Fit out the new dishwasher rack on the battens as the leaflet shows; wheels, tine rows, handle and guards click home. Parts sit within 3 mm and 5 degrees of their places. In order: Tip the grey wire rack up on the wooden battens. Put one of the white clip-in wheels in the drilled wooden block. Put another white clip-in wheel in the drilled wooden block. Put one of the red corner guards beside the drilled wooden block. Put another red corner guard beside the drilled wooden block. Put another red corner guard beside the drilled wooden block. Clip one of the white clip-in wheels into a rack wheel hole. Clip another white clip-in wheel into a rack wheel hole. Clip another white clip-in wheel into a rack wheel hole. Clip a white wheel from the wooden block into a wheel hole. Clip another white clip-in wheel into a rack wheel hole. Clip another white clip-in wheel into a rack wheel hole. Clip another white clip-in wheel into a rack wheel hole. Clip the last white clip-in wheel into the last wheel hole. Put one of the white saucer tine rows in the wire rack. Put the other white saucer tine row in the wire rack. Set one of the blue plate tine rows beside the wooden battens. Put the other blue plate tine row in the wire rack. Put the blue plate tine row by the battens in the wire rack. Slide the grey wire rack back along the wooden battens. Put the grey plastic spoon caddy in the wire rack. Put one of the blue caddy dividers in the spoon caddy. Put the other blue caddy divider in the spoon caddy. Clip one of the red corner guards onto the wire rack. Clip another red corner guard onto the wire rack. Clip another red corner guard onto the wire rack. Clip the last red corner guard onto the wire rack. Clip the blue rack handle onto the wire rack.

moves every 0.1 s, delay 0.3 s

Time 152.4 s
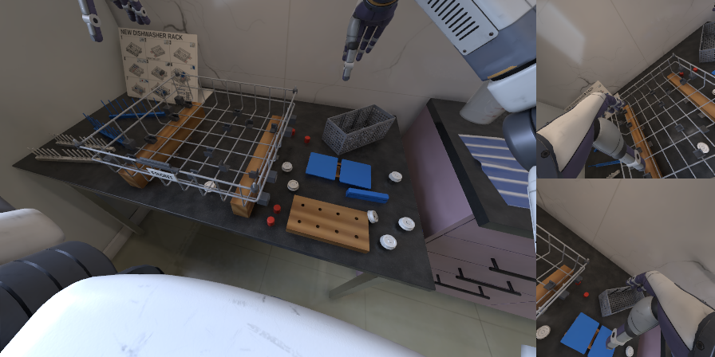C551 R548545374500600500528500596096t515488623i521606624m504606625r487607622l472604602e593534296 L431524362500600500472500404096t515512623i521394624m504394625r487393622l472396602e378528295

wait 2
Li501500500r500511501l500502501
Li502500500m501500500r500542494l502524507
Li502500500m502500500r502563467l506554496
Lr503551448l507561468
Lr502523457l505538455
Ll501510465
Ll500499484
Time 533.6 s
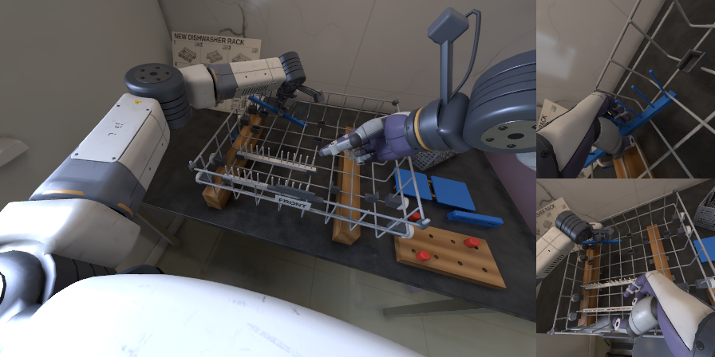C551 R530562318418557509543550575027t516518625i515576626m507543574r490540566l479539560e630553264 L513600411470594513459500409025t515473624i521433626m504434625r487432621l472430609e448547337

Lt500496500i500506500m500506500r500504500l500505500
Lt500496500i500506500m500506500r500504500l500506500
Lt500501500i500501499m500506499r500504500l500506500
Lt500494498i500505498m500502499r500509500l500507500
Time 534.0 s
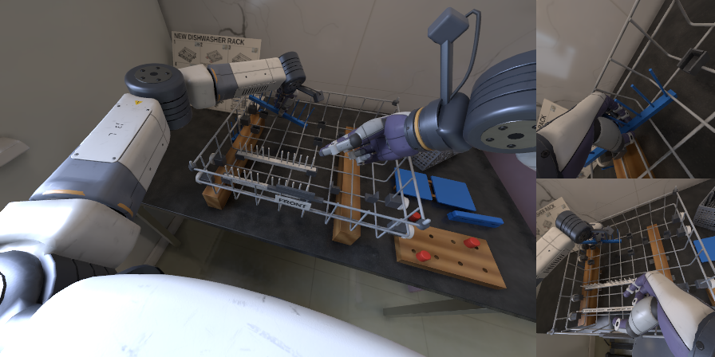C551 R530562318418557508543550575027t516518625i515576626m507543574r490540566l479539560e630553264 L513601411469594513459499409013t515468624i521440626m504440626r487438621l472437609e448547337

Lt501486496i500508497m500502498
Lt502479493i499510497m500503498l501503500
Lt502479493m500504498
Li499511496
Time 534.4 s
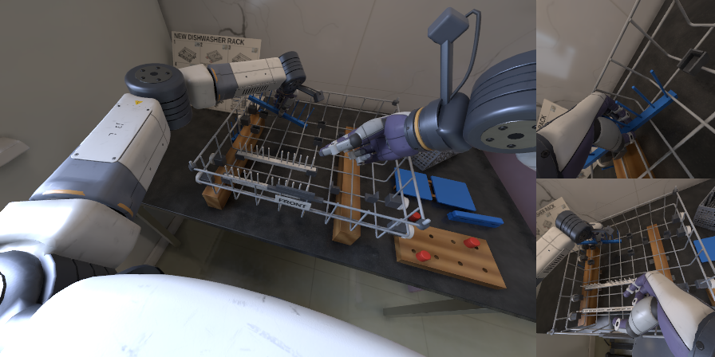C551 R530562318418557508543550575027t516518625i515576626m507543574r490540566l479539560e630553264 L513601411469594513459499409011t515469625i521442626m504444626r487443621l472444609e448547337

Li500512496m500505498r501504498
hold
Lt501480493
hold
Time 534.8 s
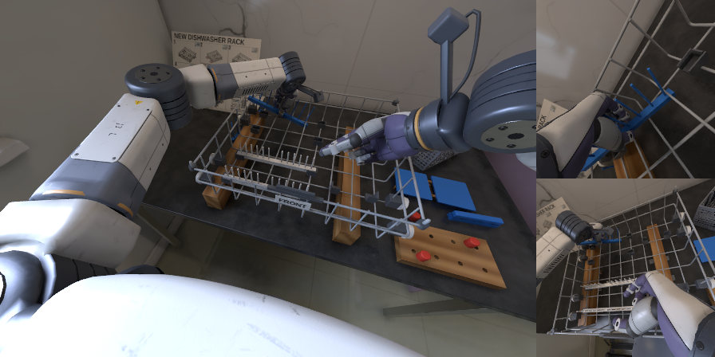C551 R530562318418557508543550575027t516518625i515576626m507543574r490540566l479539560e630553264 L513601411469594513459499409009t516467624i521442626m504443625r487446622l473447609e449547337

L499499500
L498499500499500501500
L496498500499500502500
L496497500500500502500
L495497500500500502500
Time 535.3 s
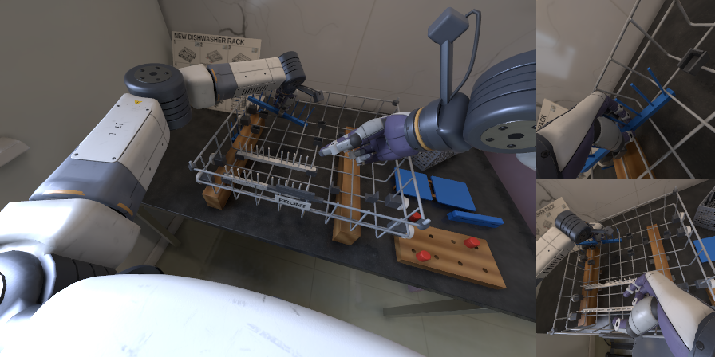C551 R530562318418557508543550575027t516518625i515576626m507543574r490540566l479539560e630553264 L513601411470594513459499409009t516467625i521442626m504444625r487446622l473447609e448547337

L495497500499500502500
L497497500499500502500
L500495500500499502500
L501494500
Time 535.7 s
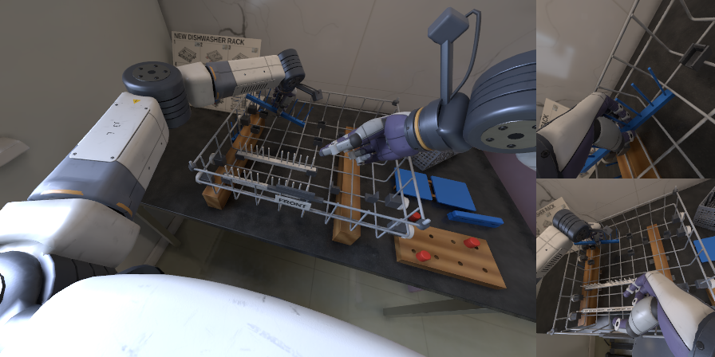C551 R530562318418557508543550575027t516518625i515576626m507543574r490540566l479539560e630553264 L511599411467594512459497409009t516467625i521442626m504444625r487446622l473447609e448546337

L502493499
L502493499
L503491498501501501500t499480493m501504498
L503489498
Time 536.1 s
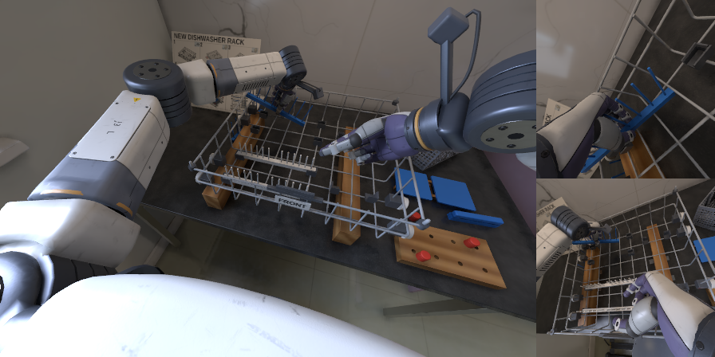C551 R530562318418557508543550575027t516518625i515576626m507543574r490540566l479539560e629553264 L511598411465593511460496408009t516467625i522442626m504444625r487446622l473447609e449545337

L503489498
hold
L502496498
hold
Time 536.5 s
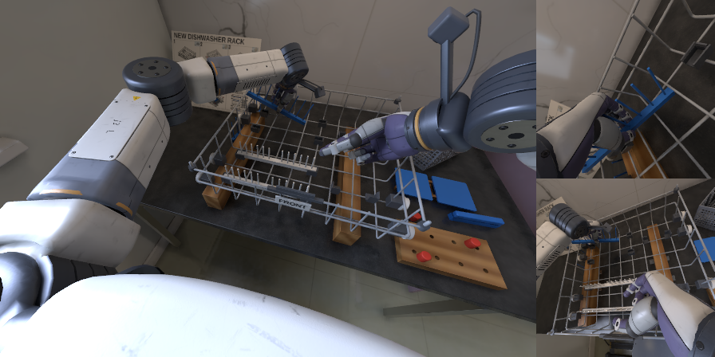C551 R530562318418557508543550575027t516518625i515576626m507543574r490540566l479539560e630553264 L511596411464592512459496409009t516467625i522442626m504444626r487446622l473447609e449544337

hold
hold
hold
L501495498499500500500
L500494498499501499500t498481493i498513495
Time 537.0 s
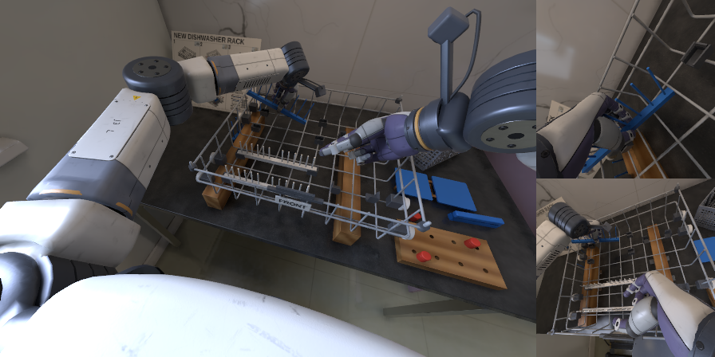C551 R530562318418557508543550575027t516518625i515576626m507543574r490540566l479539560e630553263 L512596411464592512459496409009t516466625i522442626m504443626r487446622l473447609e450544337

L500493498499501498500
L500493498499501497500
L503494497498501496500
L507492495498501496500
L512492494498501494500
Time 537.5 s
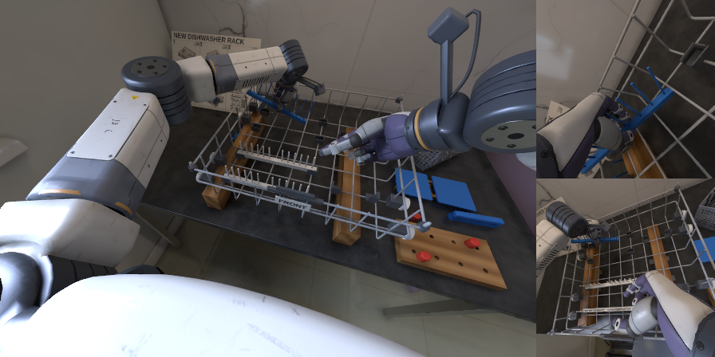C551 R530562318418557508543550575027t516518625i515576626m507543574r490540566l479539560e630553263 L511595411465593511458495409009t516466624i520442626m504443626r487446622l473447609e449544337

L516494492498500493500
L517498491497500491500
L518499491497500489500
L517500492497500488500e496505500
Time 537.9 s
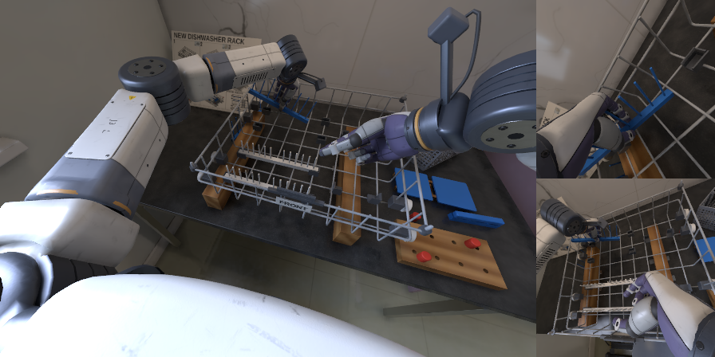C551 R530562318418557508543550575027t516518625i515576626m507543574r490540566l479539560e630553263 L513594410470595509457495410009t516466624i520441626m504443626r487447622l473447609e448544336

L518500491496500488500e498504500
L517499491496500489500e498504500
L512501494497500491500t501483494i501508497m500506497r501507497l500502500
Lt506485495i500507498r501504498
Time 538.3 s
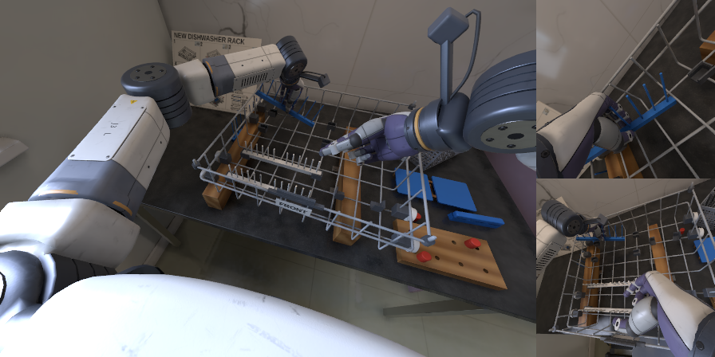C551 R530562318418557508543550575027t516518625i515576626m507543574r490540566l479539560e630553263 L521595407485599505457498410009t513466624i520442626m504443626r487445622l473447609e448547337

hold
Lm500503500
Lt507484494i500507497m500504499r500503499l500501500
Lt508483494m500504499
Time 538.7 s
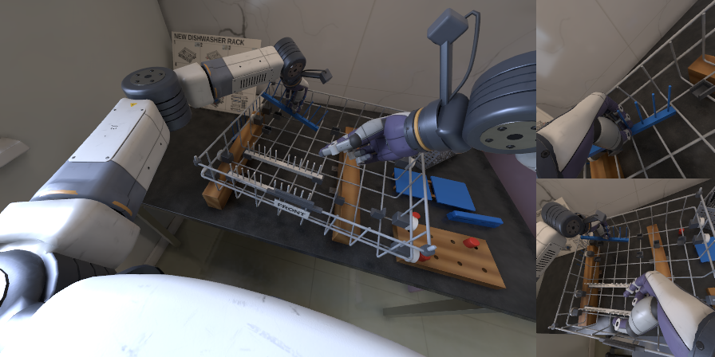C551 R530562318418557508543550575027t516518625i515576626m507543574r490540566l479539560e630553264 L526595406497600502456500410000t511461623i521449624m504446624r487445622l473448610e447548337

hold
L500507499t506487496i500505498m500503499r501502499
Lt502496499i500502500m500501500r500501500
L500507499499499499500t500501500i500499500m500499500r500499500l500498500
Lt500504500i500496500m500496500r500497500l500496500
Lt501505500i500494500m500494500r500495500l500494500
Lt503512500i500485500m500486500r500490500l500482500
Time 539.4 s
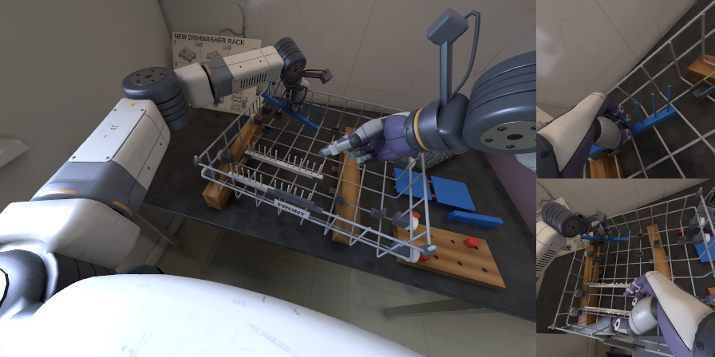C551 R530562318418557508543550575027t516518625i515576626m507543574r490540566l479539560e630553264 L526595406497600502456500410000t511461623i521450624m504446625r487445622l473450609e447548338

Lt503509501i500487501m500490501r500489500l500485500
Lr500493500
Lt502502501l500496500
Lt501500500i500499500
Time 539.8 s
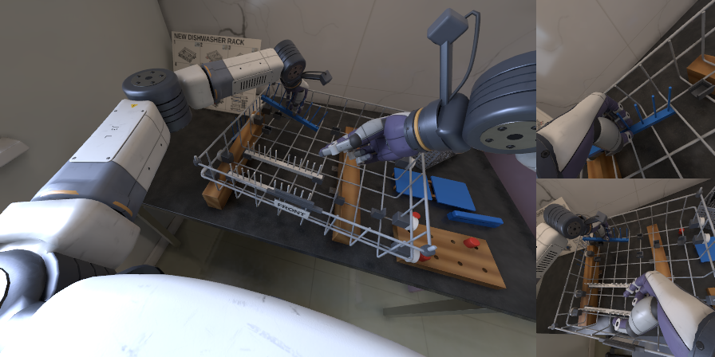C551 R530562318418557508543550575027t516518625i515576626m507543574r490540566l479539560e630553264 L526596405498600501457500410007t511466623i521445625m504441625r487441622l473445609e447549337

Lt501500500i500499500l500499500
L500499500501501502500
L500498500502501505500
L501497499503502508500
L502497499503502510500
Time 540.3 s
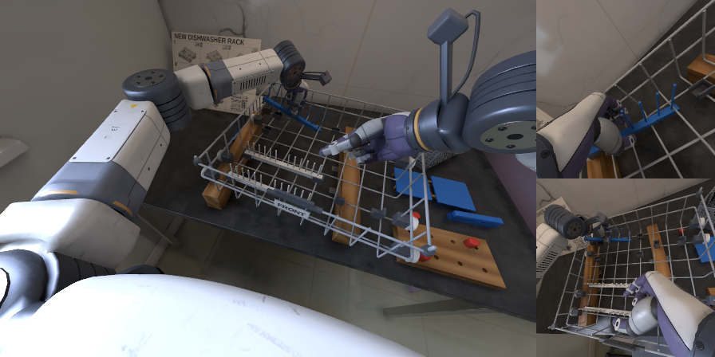C551 R530562318418557508543550575027t516518625i515576626m507543574r490540566l479539560e630553264 L526596405498600501457500410025t515474624i521433625m504433626r487432622l473430610e446549337

L502497499503502511500
L501496499504502512500r501500500
L501496499504502512500
L502497499504502511500
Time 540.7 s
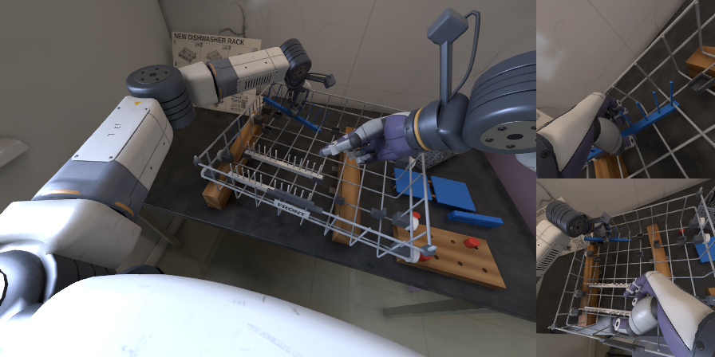C551 R530562318418557508543550575027t516518625i515576626m507543574r490540566l479539560e630553264 L526595405488599505454499411026t515474624i521433625m504433626r487432622l473430610e450547337

L501497500503502509500
L501498500502501506500
L500499500501501503500
hold
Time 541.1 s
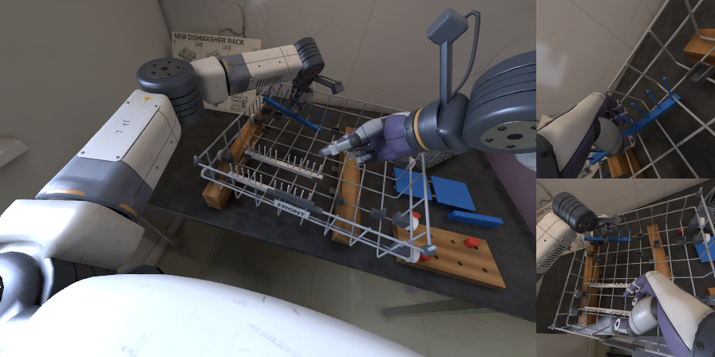C551 R530562318418557508543550575027t516518625i515576626m507543574r490540566l479539560e630553264 L526594405473596510453496412026t515474624i521433625m504433626r488433622l473430610e456544337

hold
hold
L501503499500500499500
L501506499501500498500
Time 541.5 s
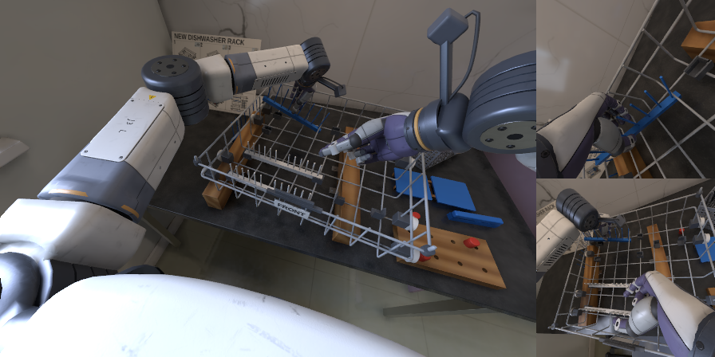C551 R530562318418557508543550575027t516518625i515576626m507543574r490540566l479539560e630553264 L526593405466593513451494413026t515474624i521433625m504433626r488432622l473430610e458543336

L501509499501501497500
L501511498501501497500e493504501
L500512499501501498500e495504501
L499511500501501498500e495503501
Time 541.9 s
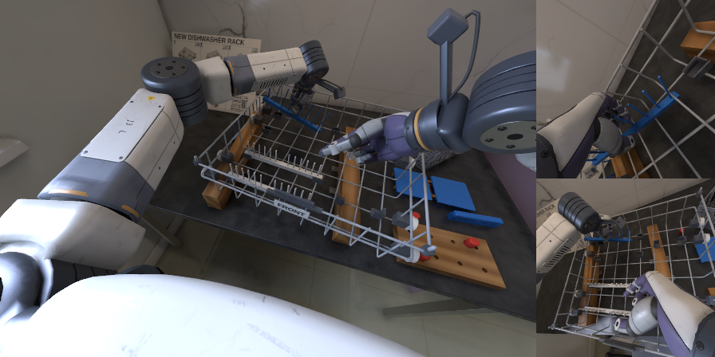C551 R530562318418557508543550575027t516518625i515576626m507543574r490540566l479539560e630553264 L526594405467594514451496413026t515474624i521433625m504433626r488432622l473430610e457544337

L498509501
L498507501500500500500
hold
hold
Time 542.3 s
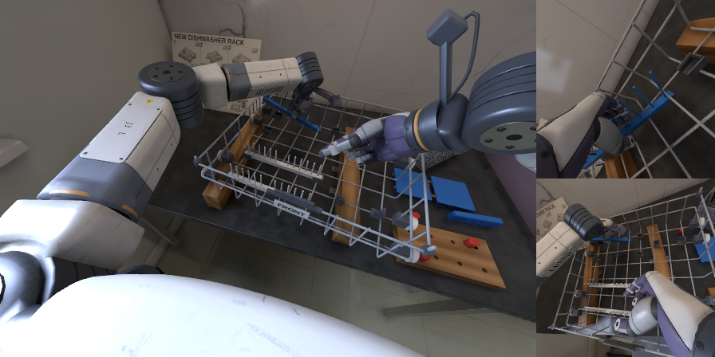C551 R530563318418557508543550575027t516518625i515576626m507543574r490540566l479539560e630553264 L526599405471594516450499414026t515474624i521433625m504433626r488432622l473430610e455546337

Lt500495500i500505500m500506500r500506500l500505500
hold
Lt500495500i500505500m500506500r500506500l500506500
Lt500496500i500505500m500506500r500506500l500506500
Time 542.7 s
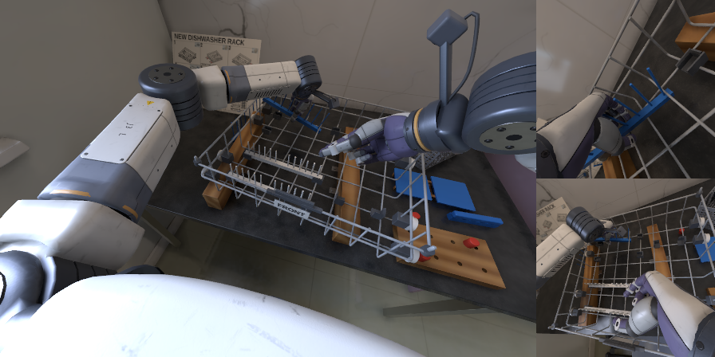C551 R530563318418557508543550575027t516518625i515576626m507543574r490540566l479539560e630553264 L526601405471594515450499414026t515474624i521433625m504433626r488432622l473430610e454547337

Lt500496500i500505500m500506500r500506500l500506500
Lt500496500i500506500m500506500r500506500l500506500
Lt500499499i500501499m500501499r500505500l500506500
Lt501484495i499508497m500504498
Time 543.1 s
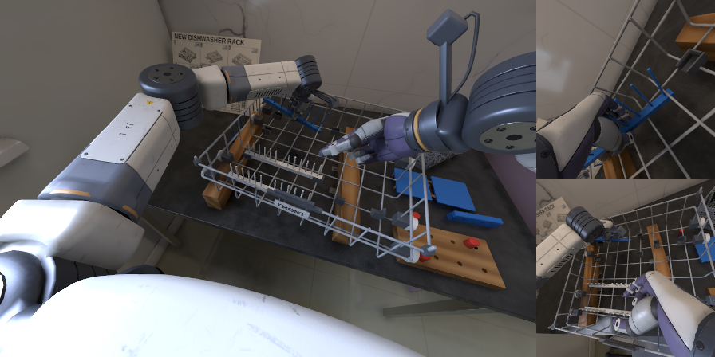C551 R530563318418557508543550575027t516518625i515576626m507543574r490540566l479539560e630553264 L526601405471594515450499414014t515468624i521439626m504440626r488440622l472437610e455547337

Lt503470487i499514494m501507496
Lt505462481i499519492m501510495r500506497
Li499520491
Lt504464482i499522491m500512495r501507497l500501500
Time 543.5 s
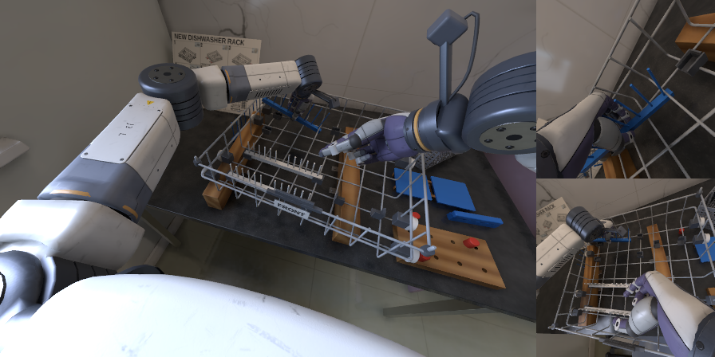C551 R530563318418557508543550575027t516518625i515576626m507543574r490540566l479539560e630553264 L526601405471594515450499414009t515467624i521441625m504443626r488446623l472445610e455547337

Lt503465482
hold
hold
L500500498499503500500
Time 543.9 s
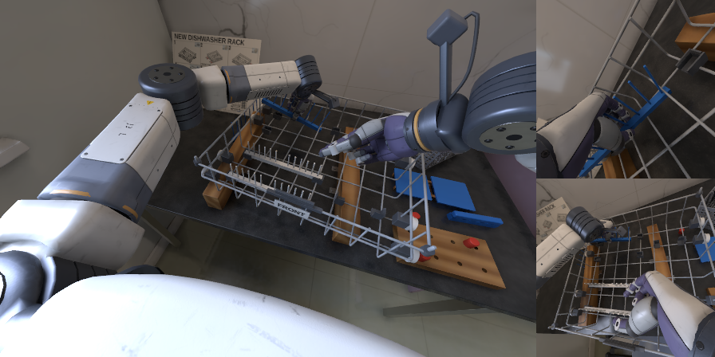C551 R530563318418557508543550575027t516518625i515576626m507543574r490540566l479539560e630553264 L526601405471594515450499414007t517465624i523441626m503444626r487447622l472446610e455547337

L499500496499506501500
L498499495499509501500t500464481i495522490m502509495r500504498
L498498494498511501500
L497498495499511502500
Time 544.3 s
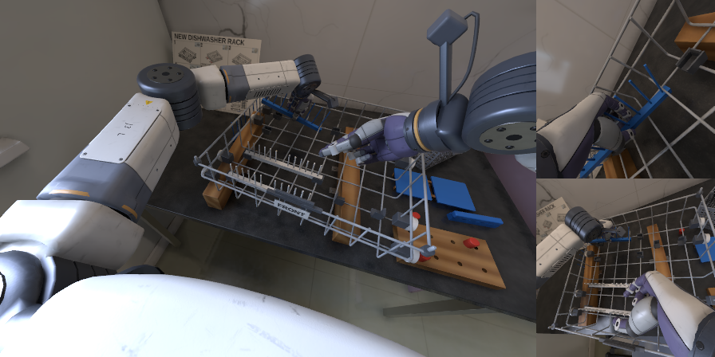C551 R530563318418557508543550575027t516518625i515576626m507543574r490540566l479539560e630553264 L525601405471594516448498415007t518465624i525441626m503445625r488448622l472446610e454547337

L495498497500511502500
L495497497500511501500t499466482i504524489
L494497497500510501500
L495498496500509501500
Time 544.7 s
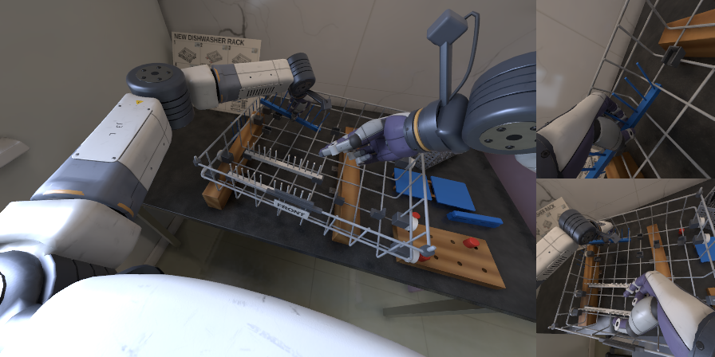C551 R530563318418557508543550575027t516518625i515576626m507543574r490540566l479539560e630553264 L524600403471594519435495424006t518464623i516440625m504445625r488450620l472446610e449547337

L496498498501507501500t498465482i500523489
L498499499500504500500
hold
L500500500500500500500
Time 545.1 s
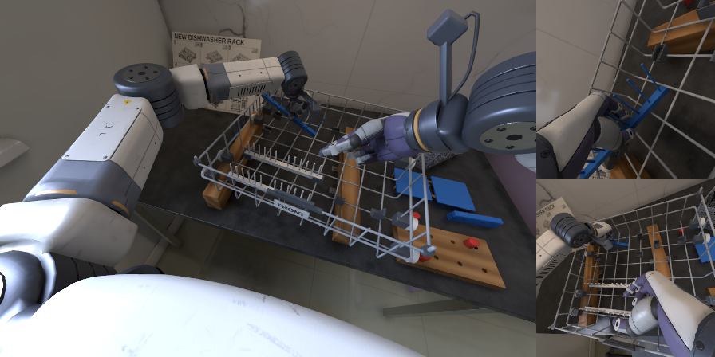C551 R530563318418557508543550575027t516518625i515576626m507543574r490540566l479539560e630553264 L522599401473593523425495434007t518464624i521441626m504444625r487448621l472446610e444547337

Lt497466482m500511494
hold
L500499499500502501500
L500499499500503501500
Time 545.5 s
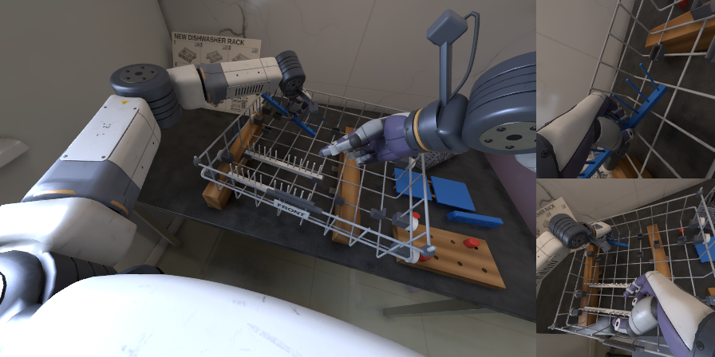C551 R530563318418557508543550575027t516518625i515576626m507543574r490540566l479539560e630553264 L522599401474593524424495436007t517464624i518440625m504444625r487448621l472446610e443547337

L499498499501504502500
L499498499501504502500
L499497499500504501500
L499496499t496466483i501524489
